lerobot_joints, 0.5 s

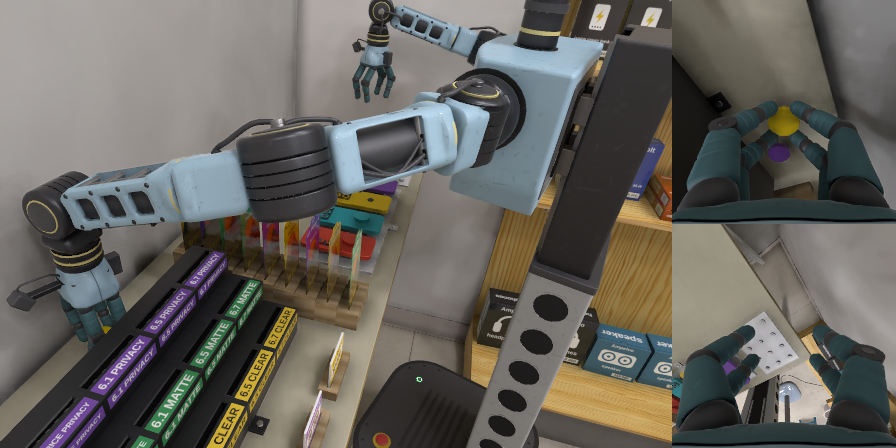R joints 74 57 -61 89 -99 106 -46, 511 -338 186, 0 0 -100, -27 -96 0, 59, tips 18 -38 131, 19 38 131, -19 38 131, -19 -37 131. L joints 94 74 -116 63 -78 70 -22, 447 590 39, 0 0 -100, 99 -14 0, 12, tips 19 14 131, 19 -14 131, -19 -14 131, -19 14 131. Torso joints 673. Base. Camera -91 840 568, 43 -73 -53, -84 -54 7
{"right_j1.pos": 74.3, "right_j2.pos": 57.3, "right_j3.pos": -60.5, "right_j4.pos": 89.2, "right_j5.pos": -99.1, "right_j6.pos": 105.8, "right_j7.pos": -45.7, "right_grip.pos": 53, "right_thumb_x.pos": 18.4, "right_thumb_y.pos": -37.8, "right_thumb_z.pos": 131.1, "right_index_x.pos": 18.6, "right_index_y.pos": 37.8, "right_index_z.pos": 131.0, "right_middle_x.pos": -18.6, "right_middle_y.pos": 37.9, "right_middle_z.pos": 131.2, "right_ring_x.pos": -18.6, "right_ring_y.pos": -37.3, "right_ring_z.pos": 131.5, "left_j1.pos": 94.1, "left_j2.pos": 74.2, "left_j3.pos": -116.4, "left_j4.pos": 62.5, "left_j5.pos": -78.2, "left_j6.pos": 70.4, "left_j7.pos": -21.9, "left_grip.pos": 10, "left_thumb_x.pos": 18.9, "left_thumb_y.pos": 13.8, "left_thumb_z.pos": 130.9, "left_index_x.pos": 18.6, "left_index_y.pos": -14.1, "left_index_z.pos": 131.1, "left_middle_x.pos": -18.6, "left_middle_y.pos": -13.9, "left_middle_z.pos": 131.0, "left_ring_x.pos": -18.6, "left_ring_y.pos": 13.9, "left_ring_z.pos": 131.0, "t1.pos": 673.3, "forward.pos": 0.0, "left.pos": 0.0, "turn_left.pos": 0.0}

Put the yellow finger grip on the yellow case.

{"right_j1.pos": 74.3, "right_j2.pos": 57.3, "right_j3.pos": -60.5, "right_j4.pos": 89.1, "right_j5.pos": -99.2, "right_j6.pos": 105.8, "right_j7.pos": -45.7, "right_grip.pos": 54, "right_thumb_x.pos": 18.4, "right_thumb_y.pos": -38.0, "right_thumb_z.pos": 131.1, "right_index_x.pos": 18.6, "right_index_y.pos": 37.6, "right_index_z.pos": 131.0, "right_middle_x.pos": -18.6, "right_middle_y.pos": 38.3, "right_middle_z.pos": 131.2, "right_ring_x.pos": -18.6, "right_ring_y.pos": -37.6, "right_ring_z.pos": 131.5, "left_j1.pos": 109.5, "left_j2.pos": 78.6, "left_j3.pos": -107.8, "left_j4.pos": 69.0, "left_j5.pos": -86.7, "left_j6.pos": 92.6, "left_j7.pos": -19.7, "left_grip.pos": 0, "left_thumb_x.pos": 18.9, "left_thumb_y.pos": 7.6, "left_thumb_z.pos": 128.9, "left_index_x.pos": 18.6, "left_index_y.pos": -5.1, "left_index_z.pos": 128.2, "left_middle_x.pos": -18.6, "left_middle_y.pos": -5.9, "left_middle_z.pos": 128.1, "left_ring_x.pos": -18.6, "left_ring_y.pos": 5.9, "left_ring_z.pos": 128.0, "t1.pos": 673.3, "forward.pos": -0.1, "left.pos": 0.0, "turn_left.pos": 0.0}
